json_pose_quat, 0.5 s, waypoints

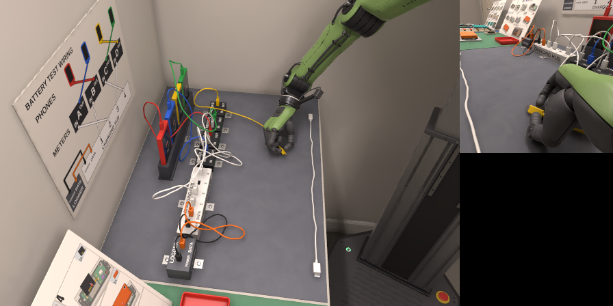R 99 -458 3, 38 41 -83, 89 -41 20, 4, tips 17 34 107, 18 61 108, 6 43 74, -10 40 66. Base. Camera 838 -174 824, -58 -37 -73, -54 84 0
{"arm": {"position": [0.099, -0.458, 0.003], "rotation": [0.067, -0.790, -0.539, -0.284], "gripper": 0.004, "thumb": [0.017, 0.034, 0.107], "index": [0.018, 0.061, 0.108], "middle": [0.006, 0.043, 0.074], "ring": [-0.010, 0.040, 0.066]}, "base": [0.000, 0.000, 0.000]}

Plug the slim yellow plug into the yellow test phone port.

{"arm": {"position": [0.098, -0.457, 0.001], "rotation": [0.073, -0.794, -0.535, -0.278], "index": [0.017, 0.060, 0.108], "middle": [0.006, 0.043, 0.075]}}
